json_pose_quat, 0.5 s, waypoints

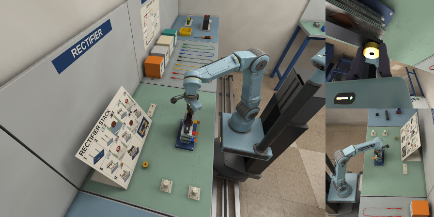R 438 231 1029, 0 0 -100, 65 -76 0, 29. Base. Camera 412 861 1684, 19 -66 -73, -97 -24 -3
{"arm": {"position": [0.438, 0.231, 1.029], "rotation": [0.000, -0.939, -0.343, 0.002], "gripper": 0.029}, "base": [0.000, 0.000, 0.000]}

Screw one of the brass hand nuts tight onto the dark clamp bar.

{"arm": {"position": [0.437, 0.230, 1.029], "rotation": [0.000, -0.964, -0.267, 0.002], "gripper": 0.000}}
